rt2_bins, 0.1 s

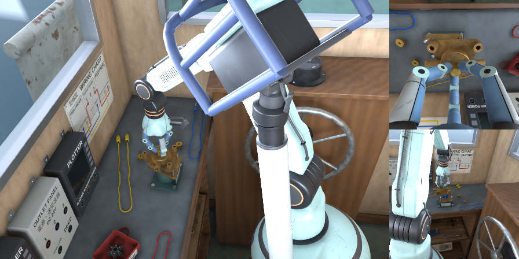R 421 14 167, 0 2 -100, 9 100 2, 13, tips 0 -12 146, 14 8 146, -13 8 146. Base. Camera -201 651 1010, 45 -60 -66, -83 -56 -5

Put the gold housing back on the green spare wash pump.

0 131 123 125 128 128 128 223 128 128 128 128 128 128 128 128 128 128 128 128
